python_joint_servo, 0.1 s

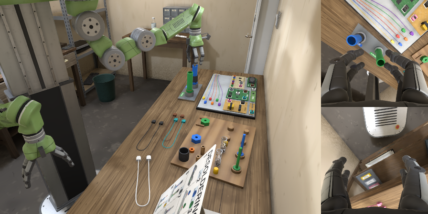R joints -15 -55 57 112 119 149 48, 272 -146 841, 0 0 -100, 9 100 0, 126, tips 18 -74 147, 18 74 147, -18 74 147, -18 -74 147. L joints 75 27 71 16 125 142 -156, 228 726 1010, 2 5 -100, 90 -44 0, 50, tips 18 33 146, 18 -33 147, -18 -33 146, -18 33 146. Torso joints 681. Base. Camera 959 -232 1427, -63 58 -51, 69 72 -3
right.servo_j([-0.254, -0.965, 0.997, 1.947, 2.077, 2.605, 0.843])
right.gripper.move(0.126)
right.move_thumb(0.018, -0.074, 0.147)
right.move_index(0.018, 0.074, 0.147)
right.move_middle(-0.018, 0.074, 0.147)
right.move_ring(-0.018, -0.074, 0.147)
left.servo_j([1.301, 0.468, 1.235, 0.274, 2.184, 2.475, -2.721])
left.gripper.move(0.050)
left.move_thumb(0.018, 0.033, 0.146)
left.move_index(0.018, -0.033, 0.147)
left.move_middle(-0.018, -0.033, 0.146)
left.move_ring(-0.018, 0.033, 0.146)
torso.move(0.681)
base.move(0.000, 0.000, 0.000)

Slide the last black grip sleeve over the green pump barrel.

right.servo_j([-0.254, -0.965, 0.996, 1.947, 2.078, 2.606, 0.844])
left.servo_j([1.218, 0.257, 1.436, 0.323, 2.155, 2.524, -2.741])
left.move_middle(-0.018, -0.033, 0.147)
